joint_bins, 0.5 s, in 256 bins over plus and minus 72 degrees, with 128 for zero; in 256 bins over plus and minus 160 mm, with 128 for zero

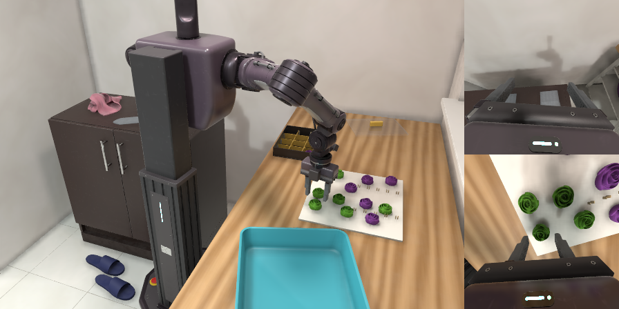R joints 72 138 -114 133 -53 -13 -97, 101 -454 64, 0 0 -100, -8 -100 0, 54. L joints 12 -1 7 119 39 -79 -50, 571 344 233, 73 18 -66, 8 -98 -18, 110. Torso joints 737. Base. Camera -956 -776 809, 75 46 -48, 51 -86 -2

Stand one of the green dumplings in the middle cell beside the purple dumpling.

125 117 116 121 144 123 127 117 128 127 128 128 128 128 128 255 129 128 128 128
